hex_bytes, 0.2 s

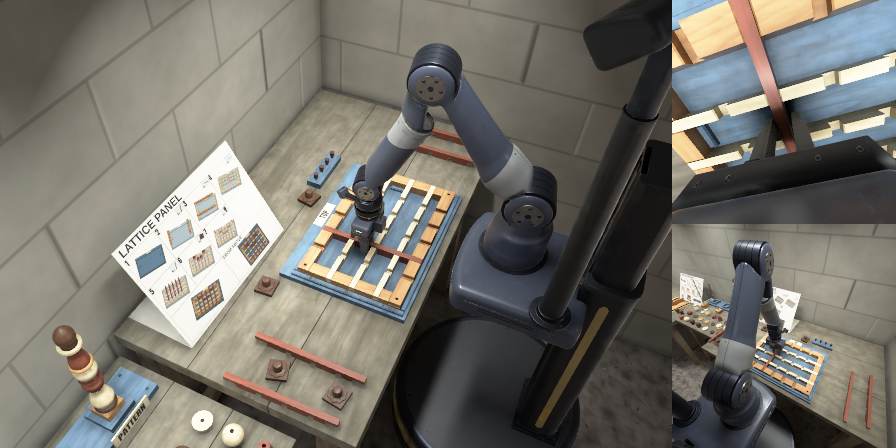R 75 1194 1031, 1 100 0, 43 -1 90, 24. Base. Camera 1227, 0 73 68, 100 1 0

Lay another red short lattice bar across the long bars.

7FD7FF793800800800C86800800800
